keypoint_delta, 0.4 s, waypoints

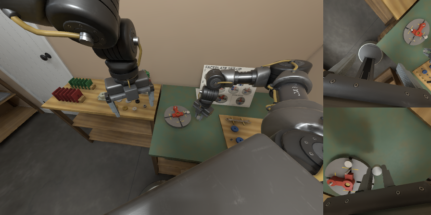R 244 578 417, 0 100 0, 60 0 -80, 24. L -93 284 246, 0 100 0, 92 0 40, 110. Base. Camera 673, 0 76 65, 100 0 0

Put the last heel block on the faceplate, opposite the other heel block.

R350500536514499481485499520 L500500500 B500500500
